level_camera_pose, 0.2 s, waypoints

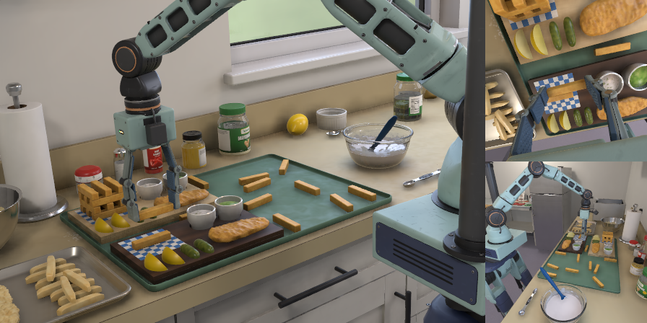R -194 460 1152, 0 100 0, 80 0 59, 74. Base. Camera 541, -2 32 95, 100 6 0
R451615538500600500580500559074 B500500500

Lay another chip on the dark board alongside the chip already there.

R447620534500600500581500559073
